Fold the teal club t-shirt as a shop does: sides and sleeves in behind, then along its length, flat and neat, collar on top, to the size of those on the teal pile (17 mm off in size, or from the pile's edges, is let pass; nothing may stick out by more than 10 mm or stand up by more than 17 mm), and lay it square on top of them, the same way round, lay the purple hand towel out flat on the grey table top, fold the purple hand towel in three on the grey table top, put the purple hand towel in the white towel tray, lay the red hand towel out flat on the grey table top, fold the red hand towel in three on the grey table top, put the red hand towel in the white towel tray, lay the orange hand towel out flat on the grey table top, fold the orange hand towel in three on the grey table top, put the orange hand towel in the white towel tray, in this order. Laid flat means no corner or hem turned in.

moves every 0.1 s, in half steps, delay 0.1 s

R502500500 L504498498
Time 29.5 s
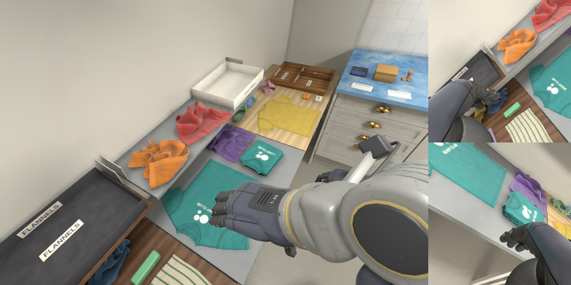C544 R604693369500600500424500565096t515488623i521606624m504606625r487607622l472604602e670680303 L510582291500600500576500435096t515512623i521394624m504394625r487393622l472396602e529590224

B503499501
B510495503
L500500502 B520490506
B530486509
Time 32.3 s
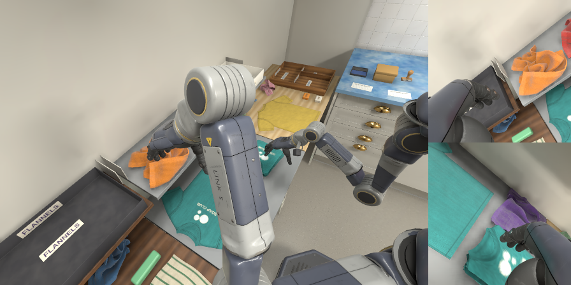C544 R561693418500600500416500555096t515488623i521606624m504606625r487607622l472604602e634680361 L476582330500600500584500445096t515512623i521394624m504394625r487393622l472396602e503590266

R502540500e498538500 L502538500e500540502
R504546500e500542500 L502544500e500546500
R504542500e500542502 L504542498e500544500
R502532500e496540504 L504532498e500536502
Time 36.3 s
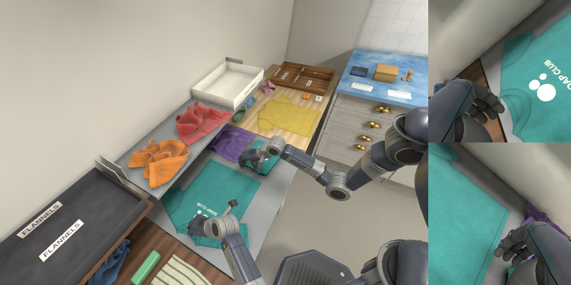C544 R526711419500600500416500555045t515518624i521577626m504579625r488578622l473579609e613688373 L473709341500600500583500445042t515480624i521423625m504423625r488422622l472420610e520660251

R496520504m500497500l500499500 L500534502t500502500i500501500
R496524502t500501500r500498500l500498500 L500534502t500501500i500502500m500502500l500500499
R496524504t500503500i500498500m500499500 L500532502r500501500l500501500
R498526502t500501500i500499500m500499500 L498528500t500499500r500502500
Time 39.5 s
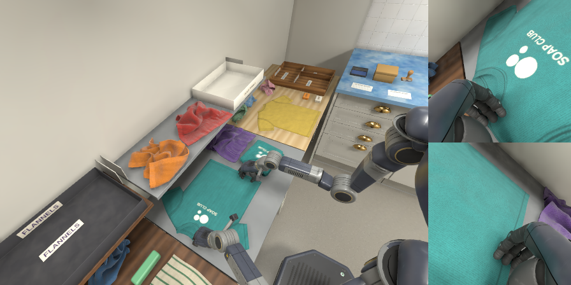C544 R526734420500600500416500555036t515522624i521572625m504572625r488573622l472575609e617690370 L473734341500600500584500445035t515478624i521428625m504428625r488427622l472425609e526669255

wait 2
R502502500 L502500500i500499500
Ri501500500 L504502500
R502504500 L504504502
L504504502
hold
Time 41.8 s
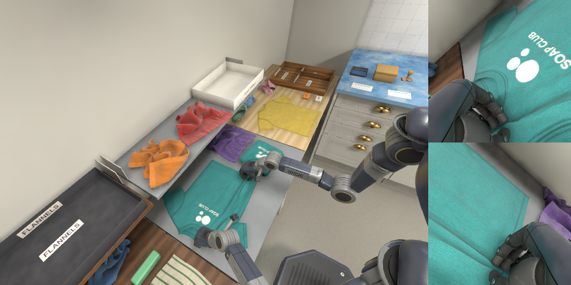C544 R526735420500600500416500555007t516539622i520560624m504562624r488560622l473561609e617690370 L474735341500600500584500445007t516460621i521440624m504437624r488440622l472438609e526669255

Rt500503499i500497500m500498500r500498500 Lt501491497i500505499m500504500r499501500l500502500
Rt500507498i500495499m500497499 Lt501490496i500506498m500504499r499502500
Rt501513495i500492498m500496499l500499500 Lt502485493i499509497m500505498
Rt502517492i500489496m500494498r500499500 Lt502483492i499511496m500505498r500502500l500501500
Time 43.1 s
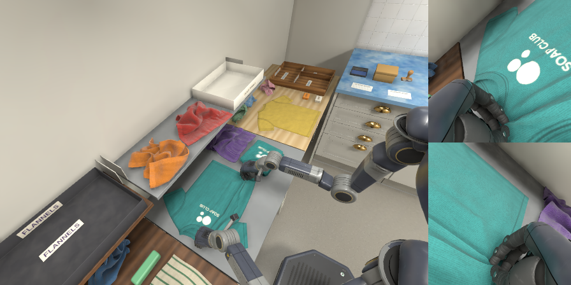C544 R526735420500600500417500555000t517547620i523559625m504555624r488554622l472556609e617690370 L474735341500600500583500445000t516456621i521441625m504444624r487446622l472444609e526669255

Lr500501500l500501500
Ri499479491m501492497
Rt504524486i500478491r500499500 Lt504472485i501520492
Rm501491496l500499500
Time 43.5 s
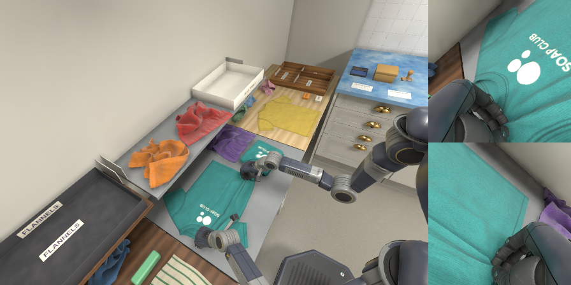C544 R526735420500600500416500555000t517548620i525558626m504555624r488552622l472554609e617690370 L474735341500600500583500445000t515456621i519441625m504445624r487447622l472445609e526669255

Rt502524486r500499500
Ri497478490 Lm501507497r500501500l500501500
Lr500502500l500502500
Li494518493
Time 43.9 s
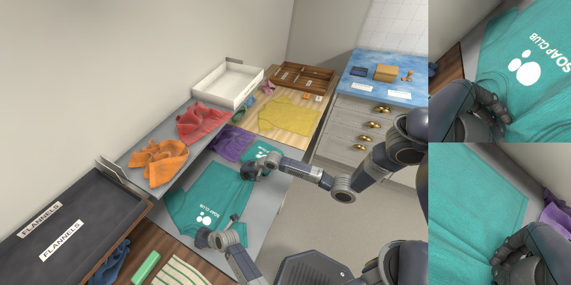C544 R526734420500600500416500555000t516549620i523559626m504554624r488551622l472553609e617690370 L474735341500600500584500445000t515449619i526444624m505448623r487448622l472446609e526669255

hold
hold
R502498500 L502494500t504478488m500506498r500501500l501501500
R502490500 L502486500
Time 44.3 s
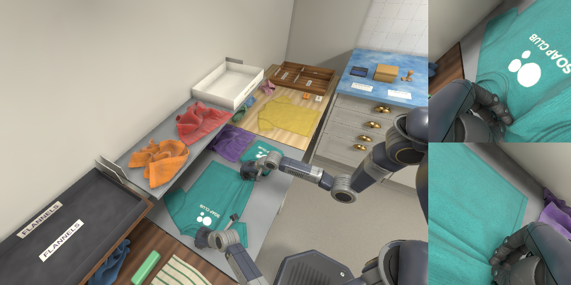C544 R526734420500600500416500555000t517549620i523559626m504554624r488551622l472553609e617690370 L474735341500600500584500445000t515448619i527446625m505448623r487449622l472447609e526669255

R502482502 L500478500t504478487e490488496
R502476502 L500476498i492517492m500507497r500501500l500501500
R502474500t503524486 L502474498
R502474500 L502474498
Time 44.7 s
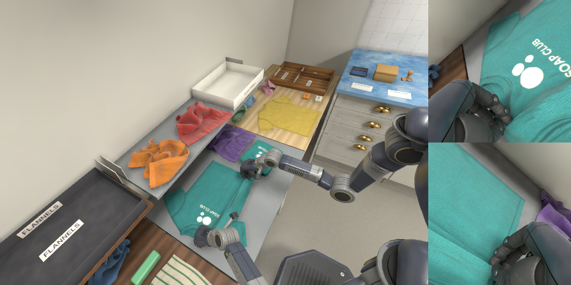C544 R526729420500600500416500555000t517549620i523559626m504554624r488551622l472553609e617690371 L474729341500600500583500445000t513447619i525445625m503448624r487450622l473448609e525668254

R500472502l500499500 L500474500i494518492
R502474502m501491496 L500474500
R502472502r500499500 L500472500
R502472500 L500470500
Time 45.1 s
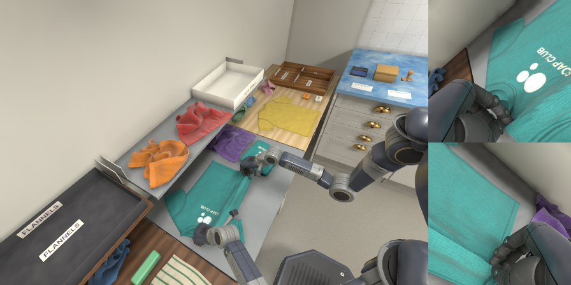C544 R526724420500600500416500555000t517549620i523559626m504555624r488551622l472552609e616689371 L473724341500600500583500445000t516436613i524455622m504451623r487450622l473448609e524666253

R500470500 L500468500t503492495i496508496r500501500l500501500
R500468502 L500468500e486484498
R500468502 L500468500t503493496i496506497m501504498
R500466502 L500468500
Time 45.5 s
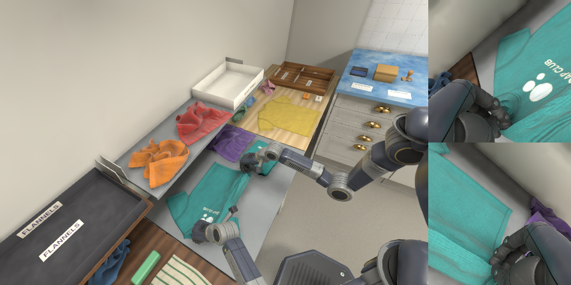C544 R525718421500600500416500555000t517549620i523559626m505555624r488550622l472552609e614689372 L473718341500600500584500445000t516435613i524456621m504452622r487451622l472449609e522663252

R500466502 L500464500
R500464502 L500464500t503493495i497509495
R500462502 L500462502i497509495
R500472502 L500472502i498510495
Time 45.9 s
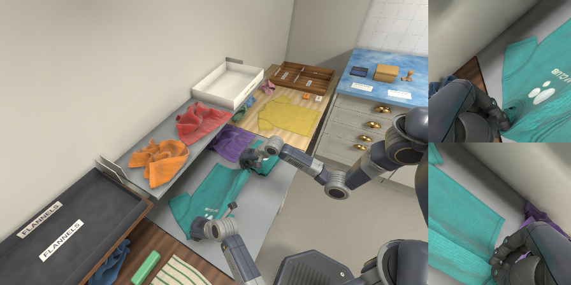C544 R525710421500600500416500555000t517549620i523559626m505555624r488550622l472552609e611687374 L472710342500600500584500445000t513435613i519454622m503452622r487451622l472449609e520661252

Lt506493496i500511495
hold
Li498509495
R502498500 L502498500
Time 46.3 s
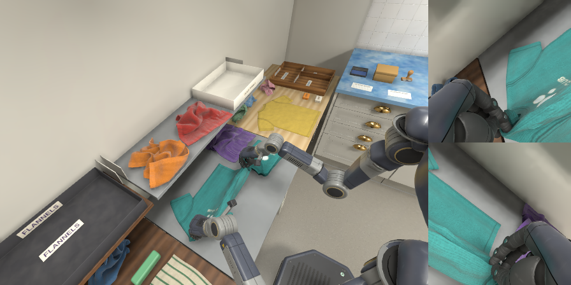C544 R525708421500600500416500555000t517549620i523559626m505555624r488550622l472552609e610687374 L472709342500600500584500445000t514435613i521455622m504452622r487451622l472449609e519660252

hold
Li500510495
hold
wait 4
R502490500 L502488500
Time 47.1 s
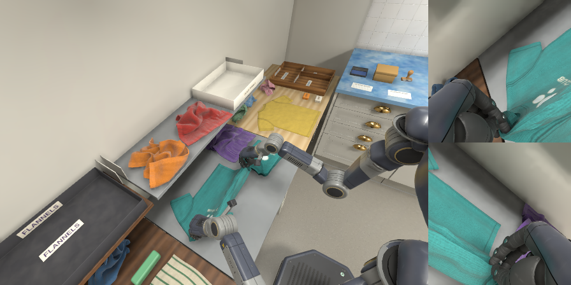C544 R525708421500600500416500555000t517549620i523559626m505555624r488550622l472552609e610687374 L472709342500600500584500445000t513434613i520455622m504451622r487451622l472449609e519660252

R502480500 L502480500
R502476500 L502476500
R502476500 L502476500
R500476502 L500476500
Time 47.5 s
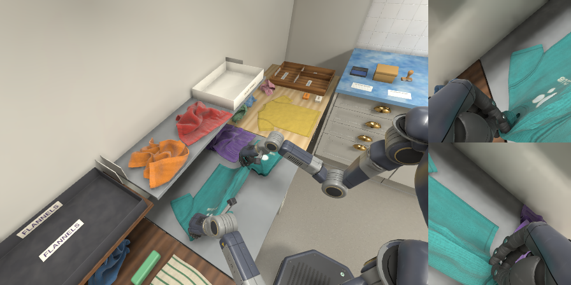C544 R525705421500600500416500555000t517549620i523559626m505555624r488550622l472552609e609686375 L472705342500600500584500445000t513434613i520455622m504451622r487451622l472449609e518659252

R500476502 L500476500
R502478500 L500476500
R502476500 L502476502
R500476500 L502476502
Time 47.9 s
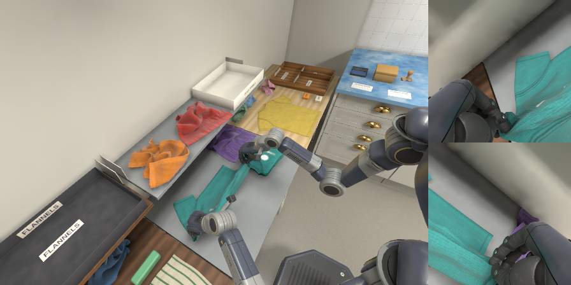C544 R524700421500600500416500555000t517549620i523559626m505555624r488550622l472552609e607685376 L472700342500600500584500445000t513434613i520455622m504451622r487451622l472449609e517657252

R500476502 L500476500
R502478502 L500476500e490484500
R502478502 L502478500
R502486500 L502486500
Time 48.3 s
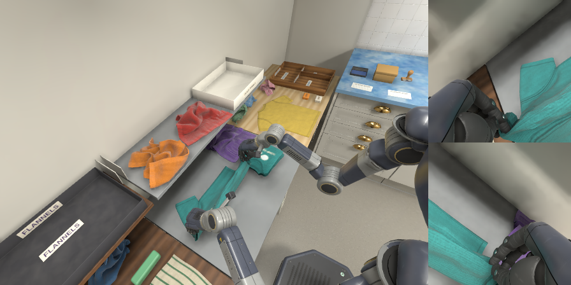C544 R524695422500600500416500555000t517549620i523559626m505555624r488550622l472552609e604684378 L471695342500600500584500445000t513434613i520455622m504451622r487451622l472449609e515654252

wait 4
L502500498
hold
hold
hold
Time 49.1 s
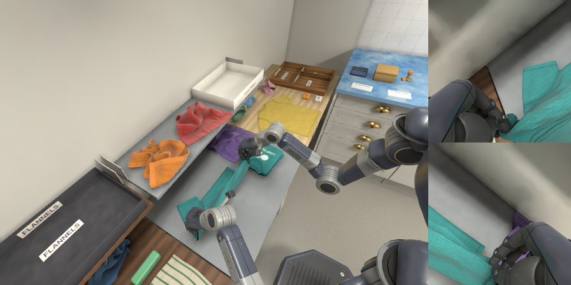C544 R524694422500600500416500555000t517549620i523559626m505555624r488550622l472552609e604684378 L471694342500600500584500445000t513434613i520455622m504451622r487451622l472449609e515654252

hold
R504500500502500502500 L504498498
R506502498506500508500 L506502496506500508500
R510502494510500514500 L510504494510500514500
R512502492510500518500 L512504492512500518500
R512504494510500518500 L512504492512500518500
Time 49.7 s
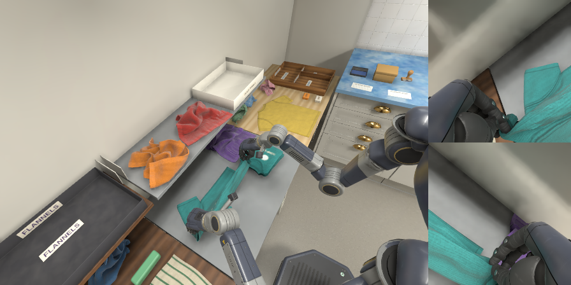C544 R525694421491599506417489555000t517549620i523559626m505555624r488550622l472552609e610687374 L472695341491599506583511445000t513434613i520455622m504451622r487451622l472449609e520658248

R512506494512500518500 L512504494512500518500
R512506494512500518500 L510506494510500518500
R512506494512500518500 L510506494510500516500
R512506496512500518500 L510506494512500516500e538528482
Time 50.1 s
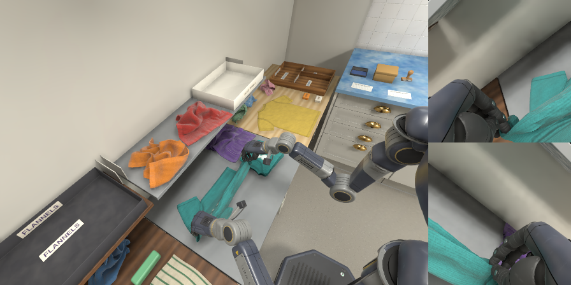C544 R526696420480597513419476553000t517549620i523559626m505555624r488550622l472552609e620691369 L473696340479597513581524447000t513434613i520455622m504451622r487451622l472449609e528666244

R512506494512500518500 L512506494512500518500e542528482
R512506494512500516500 L512506492512500518500e548532486
R510506494512500516500 L512504494512502518500e554534490
R510508496510500518500 L510506494512500518500
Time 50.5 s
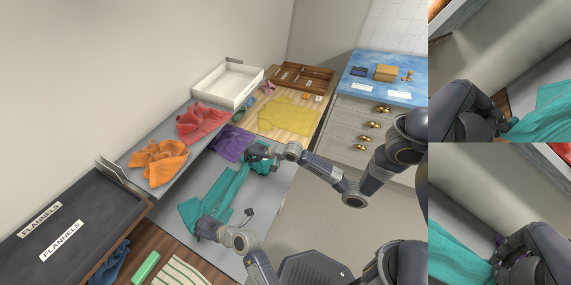C544 R528697419467592522423461550000t517549620i523559626m505555624r488550622l472552609e630692364 L475697339467592522577540450000t513434613i520455622m504451622r487451622l472449609e539673240

R512508496510500518500 L510506494510500516500
R512506496510502516500 L510506494510500516500
R506502496508500510500
L504502498502500504500
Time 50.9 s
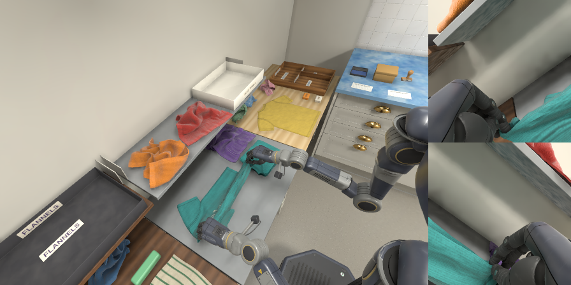C544 R529698418457585529429448547000t517549620i523559626m505555625r488550622l472552609e638692360 L476698339456585529571552453000t513434613i520455622m504451622r487451622l472449609e550679240

hold
hold
L502498500
hold
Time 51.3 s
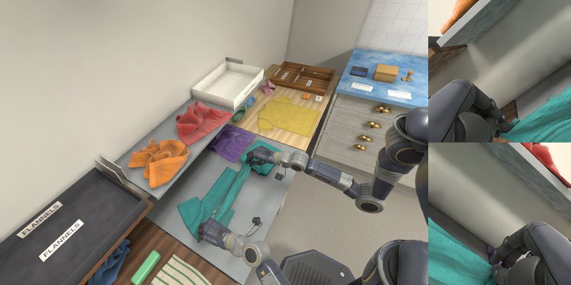C544 R529698419456585529429447546000t517549620i523559626m505555625r488550622l472552609e638692360 L476699339455585529571553453000t513434613i520455622m504451622r487451622l472449609e551679240

hold
hold
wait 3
R488494510 L486494508
R472490520 L472490520
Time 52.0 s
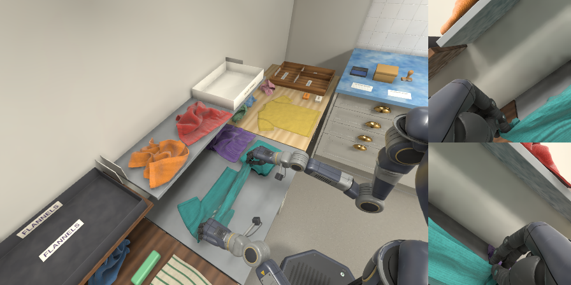C544 R528698419456585529429447546000t517549620i523559626m505555625r488550622l472552609e636692361 L475698339455585529571553453000t513434613i520455622m504451622r487451622l472449609e549679241

R466492526 L466490524
R468492524 L468492522
R472492520 L472492520
R476492518 L474490518
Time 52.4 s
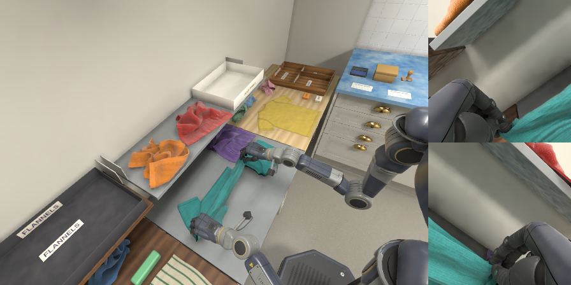C544 R520696424456585529429447546000t517549620i523559626m505555625r488550622l472552609e628692365 L467697345456585529571553453000t513434613i520455622m504451622r487451622l472449609e541677246

R478494516 L476492516e466484514
R480496516 L478494514
R482496514 L482496512
R484496512 L486498512
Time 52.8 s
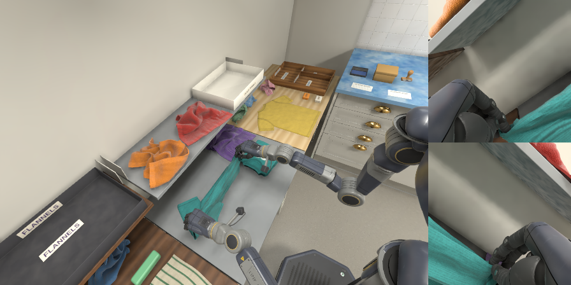C544 R514696428456585529429447546000t517549620i523559626m505555625r488550622l472552609e622691368 L462696348456585529571553453000t513434613i520455622m504451622r487451622l472449609e535674249

R488496510 L488498510
R492498508 L490496506
R494498504 L494496502
R498498502 L498498502
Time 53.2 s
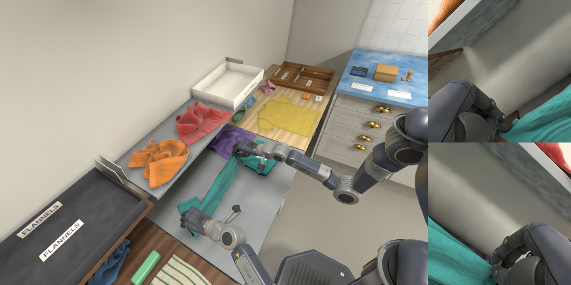C544 R512695430456585529429447546000t517549620i523559626m505555625r488550622l472552609e620690369 L459695350456585529571553453000t513434613i520455622m504451622r487451622l472449609e533673250

R500500500 L500502502
R502504500 L502504500
R504510498 L504510498
R506514498 L506514496
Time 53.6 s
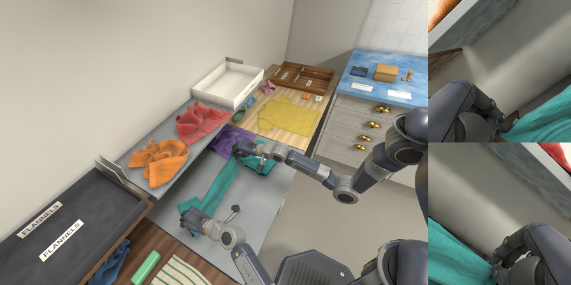C544 R512697430456585529429447546000t517549620i523559626m505555625r488550622l472552609e620690369 L459697350455585529571553453000t513434613i520455622m504451622r487451622l472449609e533674251

R506516498 L506514496
R506516498 L506514498
R506516498 L506516498
R506512496 L506514496
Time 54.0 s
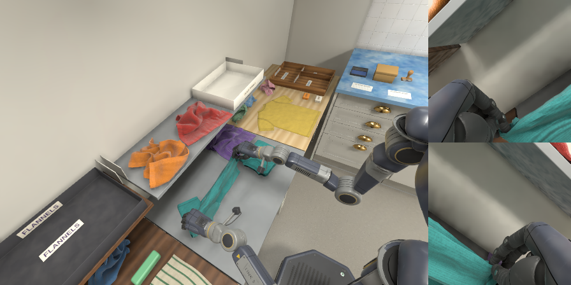C544 R513700429456585529429447546000t517549620i523559626m505555625r488550622l472552609e622691368 L460701350455585529571553453000t513434613i520455622m504451622r487451622l472449609e536676251

R508510496 L508510494
R510508496 L510508494
R512508494 L512506494
R514506492 L514506492
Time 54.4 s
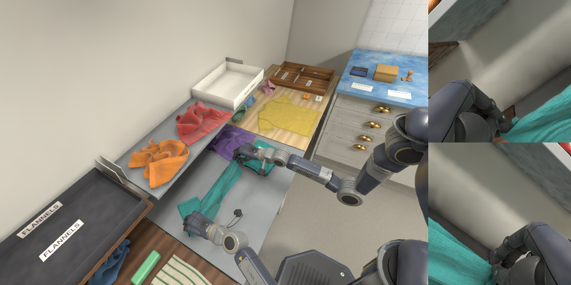C544 R514703428456585529429447546000t517549620i523559626m505555625r488550622l472552609e624691367 L462703348455585529571553453000t513434613i520455622m504451622r487451622l472449609e539678251

R516506490 L516506490
R518506490 L518506488e512502490
R520506488 L520506486e512502488
R522506486 L520506486e518506490
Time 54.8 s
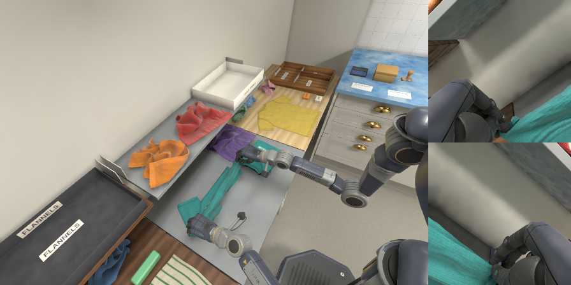C544 R518704426456585529429447546000t517549620i523559626m505555625r488550622l472552609e628692365 L465705346455585529571553453000t513434613i520455622m504451622r487451622l472449609e543679248

R524506486 L524506486e524508490
R526506484 L524504484e526508490
R526504484 L526504484
R528504482 L528504482
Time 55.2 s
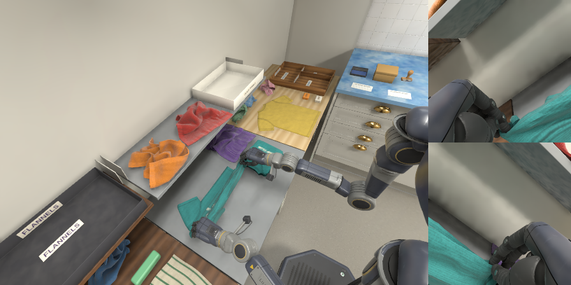C544 R524706422456585529429447546000t517549620i523559626m505555625r488550622l472552609e633692362 L471706342455585529571553453000t513434613i520455622m504451622r487451622l472449609e549681246

R528504482 L530502482
R528502482 L528502482
R518500488 L518502488
hold
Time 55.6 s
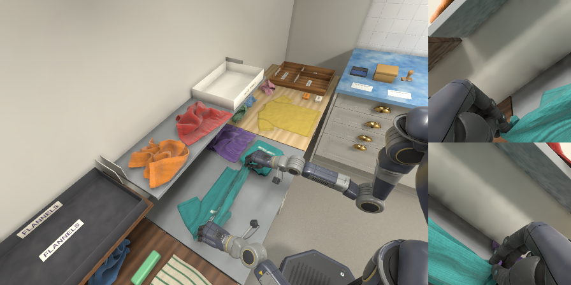C544 R528706419456585529429447546000t517549620i523559626m505555625r488550622l472552609e639692360 L475707339455584529571553453000t513434613i520455622m504451622r487451622l472449609e556682244

hold
hold
hold
hold
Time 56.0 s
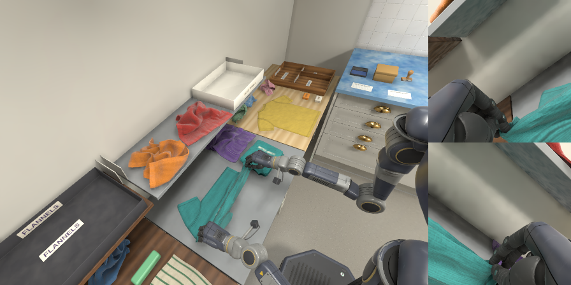C544 R528707419456585529429447546000t517549620i523559626m505555625r488550622l472552609e639692360 L475707340455585529571553453000t513434613i520455622m504451622r487451622l472449609e555682244

hold
hold
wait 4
Le512508510
Le532520524
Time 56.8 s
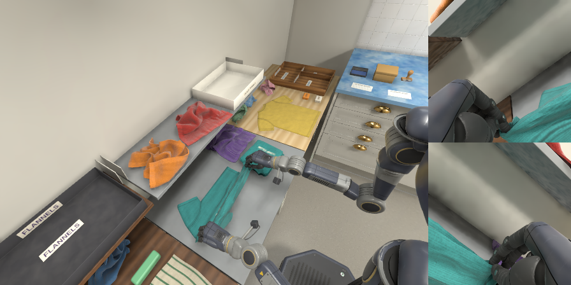C544 R528707419456585529429447546000t517549620i523559626m505555625r488550622l472552609e639692360 L475707339455585529571553453000t513434613i520455622m504451622r487451622l472449609e557683244

Le542526532
L502498498500500500500e542524536
Le540520538
Le538516538
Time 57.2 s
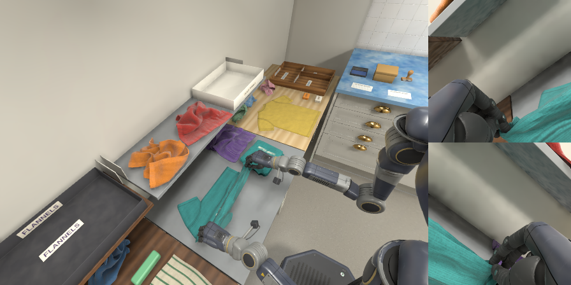C544 R528707419456585529429447546000t517549620i523559626m505555625r488550622l472552609e639692360 L475707339456585529571553453000t513434613i520455622m504451622r487451622l472449609e566688252

Le536514540
Le536514542
Le534512544
Le532508544
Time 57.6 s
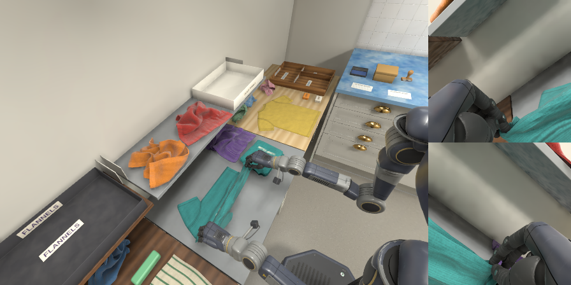C544 R528707419456585529429447546000t517549620i523559626m505555625r488550622l472552609e639692360 L475707339456585529571553453000t513434613i520455622m504451622r487451622l472449609e574691261

Le530506544
Le526504540
Le518502530
Le510500518
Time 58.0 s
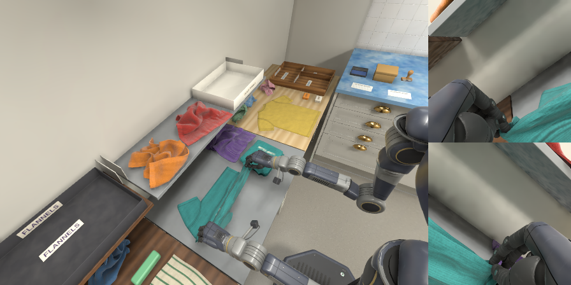C544 R528707419456585529429447546000t517549620i523559626m505555625r488550622l472552609e639692360 L475707339456585529571553453000t513434613i520455622m504451622r487451622l472449609e579692269

hold
Le502500506
hold
hold
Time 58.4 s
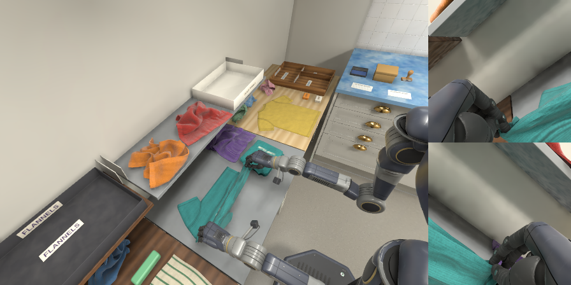C544 R528707419456585529429447546000t517549620i523559626m505555625r488550622l472552609e639692360 L475707339456585529571553453000t513434613i520455622m504451622r487451622l472449609e581692271

hold
hold
R510504494 L510504494e514500508
R518510490 L518508488e530498514
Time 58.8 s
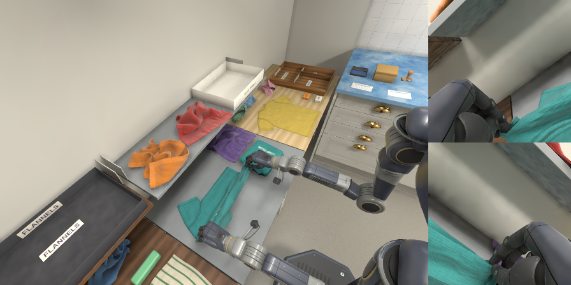C544 R528707419456585529429447546000t517549620i523559626m505555625r488550622l472552609e639692359 L475707339456585529571553453000t513434613i520455622m504451622r487451622l472449609e581692272

R520512486 L526514486
R520510486 L522514480
R520512488 L518512482
R518512488 L518514486
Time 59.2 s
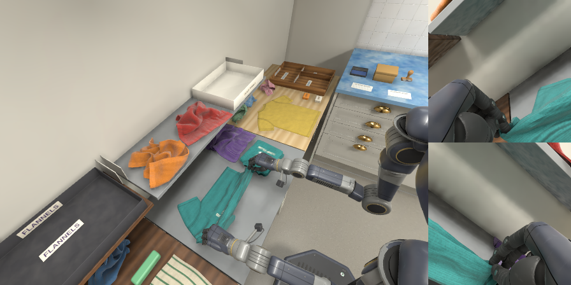C544 R533710416456585529429447546000t517549620i523559626m505555625r488550622l472552609e644691357 L480710336456585529571553453000t513434613i520455622m504451622r487451622l472449609e590691275

R518512488 L518514488
R520514488 L518512488
R520514488 L518512488
R520514488 L518514486
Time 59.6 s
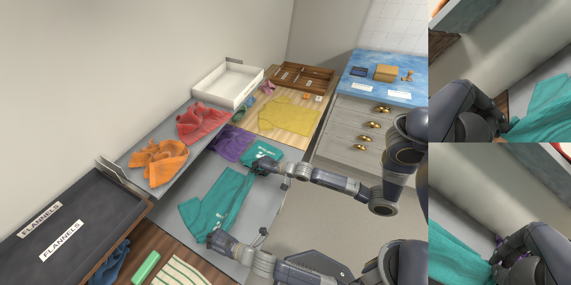C544 R536713414456585529429447546000t517549620i523559626m505555625r488550622l472552609e649690355 L483713334456585529571553453000t513434613i520455622m504451622r487451622l472449609e595690276

R518514488 L518514486
R518514488 L518514488
R518514488 L518516488
R518516488 L518516488
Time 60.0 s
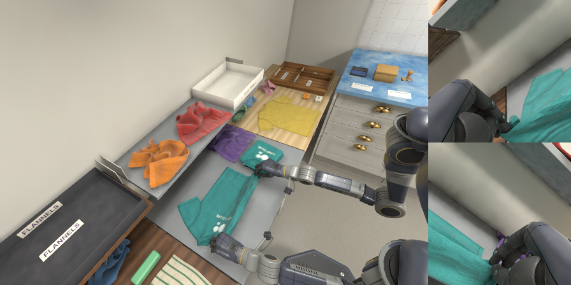C544 R540716411456585529429447546000t517549620i523559626m505555625r488550622l472552609e653689352 L488717331456585529571553453000t513434613i520455622m504451622r487451622l472449609e600688277

R518516490 L518516488
R518518488 L518516488
R516516488 L518516488
R518514488 L516514488
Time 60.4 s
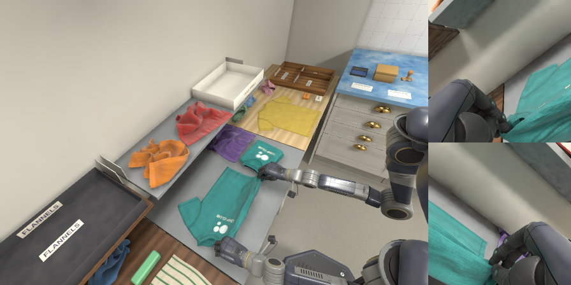C544 R544720409456585529429447546000t517549620i523559626m505555625r488550622l472552609e656688349 L491720329455585529571553453000t513434613i520455622m504451622r487451622l472449609e604687275

R518512488 L518514488
R518514488 L518514486e516494496
R518514488 L518514488
R518512488 L518514488
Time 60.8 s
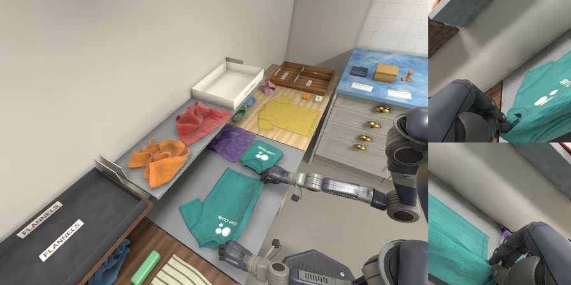C544 R547723407456585529429447546000t517549620i523559626m505555625r488550622l472552609e659686346 L494723327456585529571553453000t513434613i520455622m504451622r487451622l472449609e608686274

R518512488 L518512488
R518512490 L518512486
R518512488 L518510488
R518510488 L516510488
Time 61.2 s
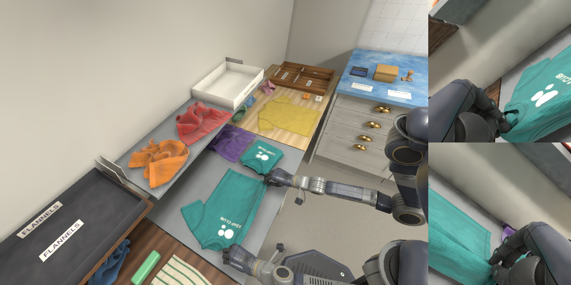C544 R551726404456585529429447546000t517549620i523559626m505555625r488550622l472552609e661685342 L498726324456585529571553453000t513434613i520455622m504451622r487451622l472449609e610684271

R518510488 L516510488
R516508488 L518510488
R516508488 L516508488e512492494
R516508490 L516508488e514492500
